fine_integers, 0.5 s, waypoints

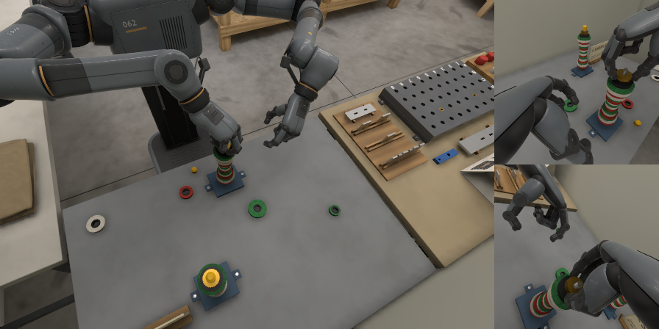R 535 36 1023, 0 0 -100, 85 52 0, 26, tips 16 25 123, 25 67 124, 6 68 125, -13 40 59. L 533 173 992, -29 -49 -82, -91 40 9, 39, tips 17 -8 116, 27 -84 117, 6 -43 75, -13 -40 66. Camera 873 -102 1555, -42 27 -87, 45 89 6
53508,3641,102340,-15298,-27410,62,2576,1621,2537,12337,2538,6735,12433,560,6792,12463,-1324,4004,5936,53285,17287,99205,14330,-21292,3460,3866,1715,-842,11588,2716,-8381,11670,560,-4335,7461,-1310,-4011,6640

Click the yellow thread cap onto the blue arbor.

53705,3772,102510,-25216,-18718,30,1214,1595,2620,12339,2536,6614,12428,560,6686,12462,-1336,4000,5888,53277,17337,99229,14339,-21294,3470,3839,1724,-832,11588,2699,-8377,11674,560,-4336,7472,-1314,-4011,6650
